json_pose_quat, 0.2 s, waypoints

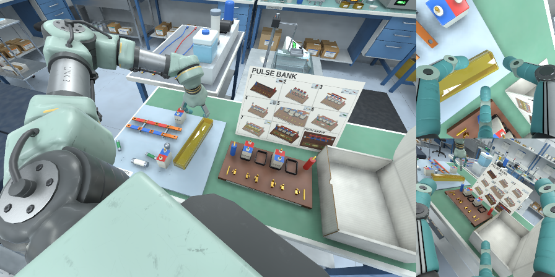R 278 -275 333, 52 84 -12, 84 -53 -11, 142, tips 0 -82 147, 71 41 147, -71 41 147. L 499 432 127, 31 14 -94, 89 31 33, 57, tips 0 37 146, 32 -18 147, -31 -18 147. Base. Head 39 51. Camera 82 49 631, 49 39 -78, 62 -78 0
{"right": {"position": [0.278, -0.275, 0.333], "rotation": [0.354, -0.672, -0.328, -0.562], "gripper": 0.142, "thumb": [0.000, -0.082, 0.147], "index": [0.071, 0.041, 0.147], "middle": [-0.071, 0.041, 0.147]}, "left": {"position": [0.499, 0.432, 0.127], "rotation": [0.087, 0.571, 0.803, 0.146], "gripper": 0.057, "thumb": [0.000, 0.037, 0.146], "index": [0.032, -0.018, 0.147], "middle": [-0.031, -0.018, 0.147]}, "base": [0.000, 0.000, 0.000], "head": [0.674, 0.893]}

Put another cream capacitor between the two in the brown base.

{"right": {"position": [0.279, -0.275, 0.332], "rotation": [0.354, -0.672, -0.327, -0.562]}, "left": {"position": [0.490, 0.494, 0.119], "rotation": [0.023, 0.579, 0.813, 0.051], "index": [0.031, -0.019, 0.147]}}
